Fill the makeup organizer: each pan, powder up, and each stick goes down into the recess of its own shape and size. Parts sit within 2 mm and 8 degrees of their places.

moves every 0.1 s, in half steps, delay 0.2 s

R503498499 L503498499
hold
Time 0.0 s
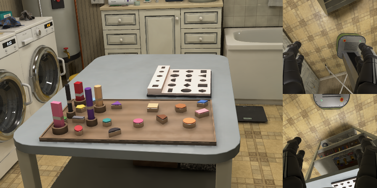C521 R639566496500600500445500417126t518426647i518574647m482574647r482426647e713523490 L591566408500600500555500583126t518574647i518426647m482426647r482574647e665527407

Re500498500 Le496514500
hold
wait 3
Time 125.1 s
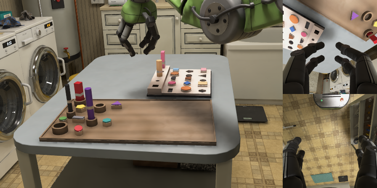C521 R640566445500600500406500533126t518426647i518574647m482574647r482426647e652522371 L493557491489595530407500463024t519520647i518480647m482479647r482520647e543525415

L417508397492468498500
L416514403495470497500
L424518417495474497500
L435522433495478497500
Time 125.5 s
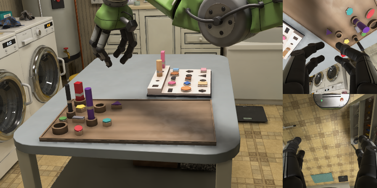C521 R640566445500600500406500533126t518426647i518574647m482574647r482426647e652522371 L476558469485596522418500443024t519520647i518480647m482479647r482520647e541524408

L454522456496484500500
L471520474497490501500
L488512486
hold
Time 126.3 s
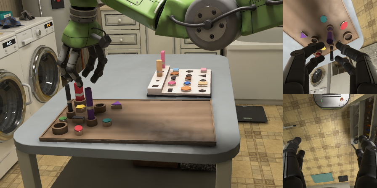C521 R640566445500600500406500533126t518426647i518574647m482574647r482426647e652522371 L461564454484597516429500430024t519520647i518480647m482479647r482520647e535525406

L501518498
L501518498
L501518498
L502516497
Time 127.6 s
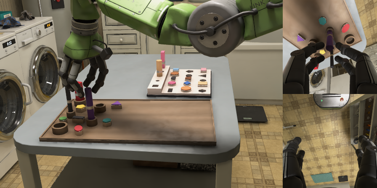C521 R640566445500600500406500533126t518426647i518574647m482574647r482426647e652522371 L461571454484597516429500430022t519519647i518481647m482480647r482520647e536527406

Lt500499500i500501500m500505500r500495500
Lt500498499i500502499m500503500r500498500
Lt500494498i500508497m500505498r500495498
Lt500490496i500514495m500510496r500491496
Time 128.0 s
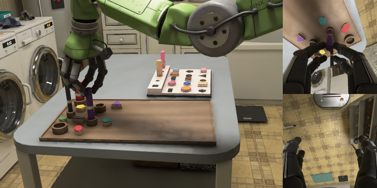C521 R640566445500600500406500533126t518426647i518574647m482574647r482426647e652522371 L461571454484597516429500430014t519513648i518484647m482487647r482513647e536527406

Lt500488495i500517493m500512494r500487494
Lr500491495
L502486501t500488495i500518493m500508496r500492496
L502466504
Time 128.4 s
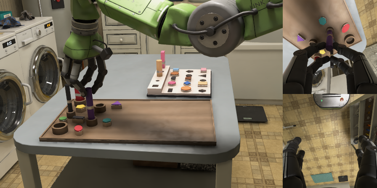C521 R640566445500600500406500533126t518426647i518574647m482574647r482426647e652522371 L461571454484597516429500430011t519512647i518485647m482494644r482506644e536527406

L503446518r500493497
L507432544
L515434576500498500500
L525450606500496500500
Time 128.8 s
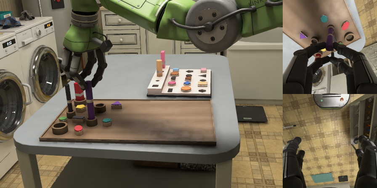C521 R640566445500600500406500533126t518426647i518574647m482574647r482426647e652522371 L461565456484597516429500430011t519512647i518485647m482494644r482506643e535525407

L536470624
L545482627500498500500e489480568
L551488626502498501500
L554492623503496499500
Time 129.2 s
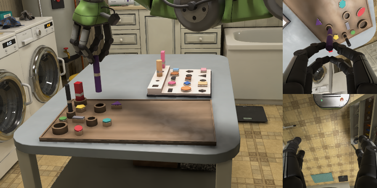C521 R640566444500600500406500533126t518426647i518574647m482574647r482426647e652522371 L464555472484597515430500429011t519512647i518485647m482494644r482506643e531517418

L555490622
L555492622502498501500
L558494621502498501500
L565498618
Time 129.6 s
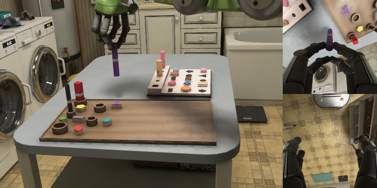C521 R640566445500600500406500533126t518426647i518574647m482574647r482426647e652522371 L475553499484598515432500427011t519512647i518485647m482494644r482506643e530512433

L576506611504498500500
L589518597503496502500
L592530576502496501500
L588534552
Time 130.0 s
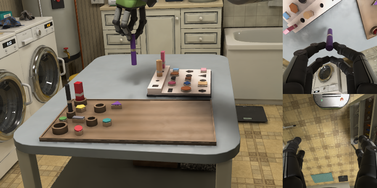C521 R640566445500600500406500533126t518426647i518574647m482574647r482426647e652522371 L489553527484598514433500426011t519512647i518485647m482494644r482506643e533504449

L570536530503498499500
L549532515
L527522505
hold
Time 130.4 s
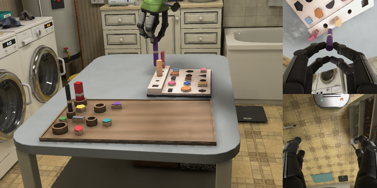C521 R640566445500600500406500533126t518426647i518574647m482574647r482426647e652522371 L507560540483598514435499424011t519512647i518485647m482494644r482506643e540502457

hold
hold
hold
hold
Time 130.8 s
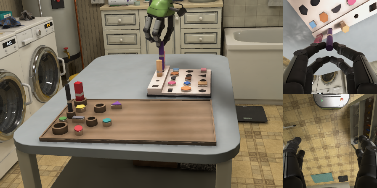C521 R640566445500600500406500533126t518426647i518574647m482574647r482426647e652522371 L510564541483597515435500424011t519512647i518485647m482494644r482506643e542503458

hold
L502496497
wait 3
L486504496502498485500
L473510495502498469500
L469512493503500467500
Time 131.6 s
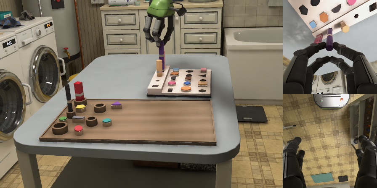C521 R640566445500600500406500533126t518426647i518574647m482574647r482426647e652522371 L510563541483597515435500424011t519512647i518485647m482494644r482506643e542503458

L478510494503500476500
L489506496501500487500
L497500498
L500498496
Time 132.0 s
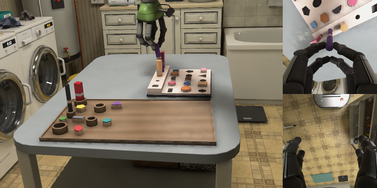C521 R640566445500600500406500533126t518426647i518574647m482574647r482426647e652522371 L505567541502599516437514424011t519512647i518485647m482494644r482506643e533499459

L500498496
L500500496
L502502497502500501500
L513500498499500513500
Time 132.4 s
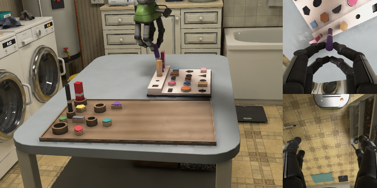C521 R640566445500600500406500533126t518426647i518574647m482574647r482426647e652522371 L505567541504599516437515424011t519512647i518485647m482494644r482506643e532498460

L523496497497500524500
L523494497499500521500
hold
hold
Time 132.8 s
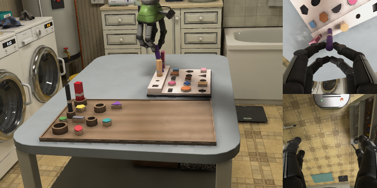C521 R640566445500600500406500533126t518426647i518574647m482574647r482426647e652522371 L506568541499599515436511424011t519512647i518485647m482494644r482506643e536501459

hold
hold
hold
L513506498498500511500
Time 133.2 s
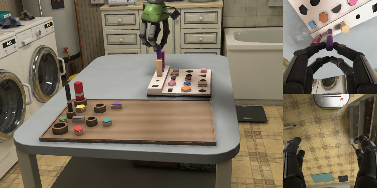C521 R640566445500600500406500533126t518426647i518574647m482574647r482426647e652522371 L507567541492599515436507424011t519512647i518485647m482494644r482506643e538502458

L524512498499500521500
L522516499499500518500
L509512496
hold
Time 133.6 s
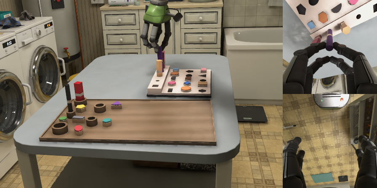C521 R640566445500600500406500533126t518426647i518574647m482574647r482426647e652522371 L508568541488598515435504424011t519512647i518485647m482494644r482506643e541504458

hold
L499498497
hold
Lt500491497i500513495m500506498r500494498
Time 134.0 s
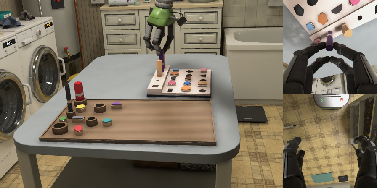C521 R640566445500600500406500533126t518426647i518574647m482574647r482426647e652522371 L510571541483597514435500424011t519512647i518485647m482494644r482506643e542505458

Lt500497499i500505498m500502499r500498499
Lt500501500i500499500m500499500r500501500
Lt500501500i500499500m500499500r500501500
Lt500502500i500498500m500498500r500502500
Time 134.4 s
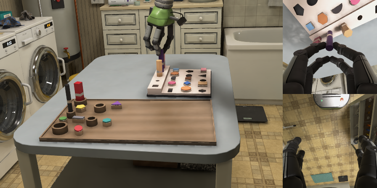C521 R640566445500600500406500533126t518426647i518574647m482574647r482426647e652522371 L510571541483597514435500424012t519513647i518485647m482494644r482506644e542505458

Lt500502500i500498500m500498500r500502500
Lt500506499i500495499m500493500r500506500
Lt500508500i500493500m500488502r500511502
Lt500506500i500496500m500488502r500511502
Lt500503500r500509502
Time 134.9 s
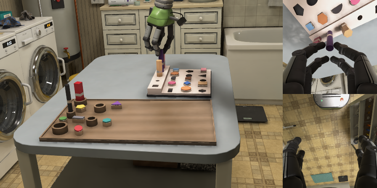C521 R640566445500600500406500533126t518426647i518574647m482574647r482426647e652522371 L510571541483597514435500424019t519517647i518481647m482490644r482510644e542505458

Lm500495501
hold
hold
Lr500501500
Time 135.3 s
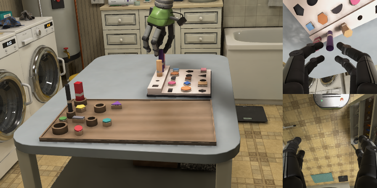C521 R640566445500600500406500533126t518426647i518574647m482574647r482426647e652522371 L510571541483597514435500424029t519523647i518477647m482478646r482521646e542505458

hold
L502496497
L502492497
L500476496
L498458492500496500500
L491444476500480500500
L483444457500462500500e500496481
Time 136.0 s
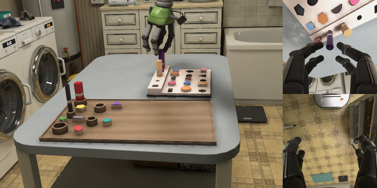C521 R640566445500600500406500533126t518426647i518574647m482574647r482426647e652522371 L510569541483597514435500424029t519523647i518477647m482478646r482523646e542505458

L474462434500440500500
L466484417500424500500
L463502406498414499500
L462510403498412499500
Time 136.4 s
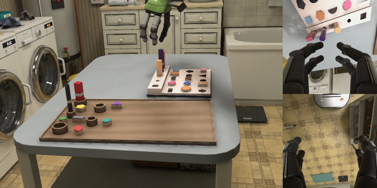C521 R640566445500600500406500533126t518426647i518574647m482574647r482426647e652522371 L507560536480597512450500413029t519523647i518477647m482477646r482523646e542505453

L465514402498410499500
L465516402498410499500
L467516403497410501500
L470516403497410501500
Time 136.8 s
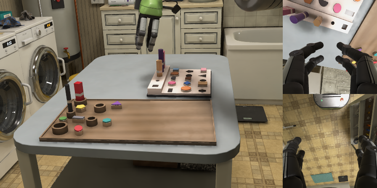C521 R640566445500600500406500533126t518426647i518574647m482574647r482426647e652522371 L499561514478598497517501401029t519523647i518477647m482477646r482523646e540506444

L471518404498410499500e484508465
L471518404498410499500e482512464
L472518406498410499500e482510464
L473516409498410499500e482506464
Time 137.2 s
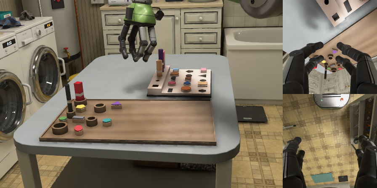C521 R640566445500600500406500533126t518426647i518574647m482574647r482426647e652522371 L493564497483598486566501425029t519523647i518477647m482477646r482523646e538506435

L474520410498410499500
L475520413498410499500e483504462
L477520414498412499500e484508460
L476520416497412501500e485512459
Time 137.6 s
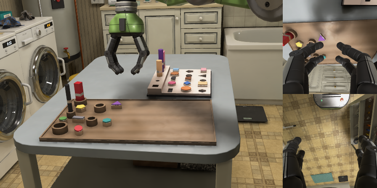C521 R640566445500600500406500533126t518426647i518574647m482574647r482426647e652522371 L487568478496598479598500480029t519523647i518477647m482477646r482523646e534508427

L475524417499412502500e487512460
L474528422500414500500
L476532432500424500500
L480538444500438500500
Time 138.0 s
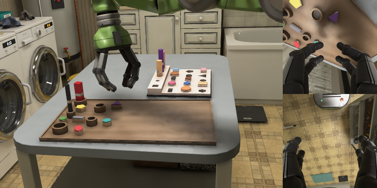C521 R640566445500600500406500533126t518426647i518574647m482574647r482426647e652522371 L482573459511598481587500549029t519523647i518477647m482477646r482523646e532510418

L488540462500458500500
L493536480500478500500
L498520492499492502500
L501506498
